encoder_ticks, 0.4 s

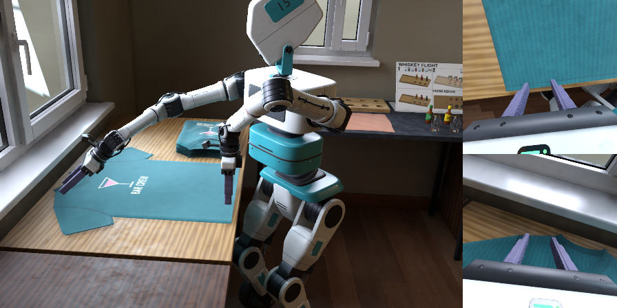R joints 74 28 -85 48 -143 52 -112, 775 -379 833, 65 -35 -67, -47 -88 0, 57. L joints 116 6 -125 117 103 -52 58, 320 19 827, 0 0 -100, -65 -76 0, 58. Torso joints 319. Base. Camera 1236 1246 1651, -55 -73 -39, -80 60 2
2893,2367,1079,2589,419,2638,774,57,3367,2120,629,3378,3217,1460,2704,58,319,0,0,2048

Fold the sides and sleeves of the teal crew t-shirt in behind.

2876,2316,1078,2483,425,2585,756,57,3343,2106,596,3371,3181,1490,2711,58,319,0,0,2048
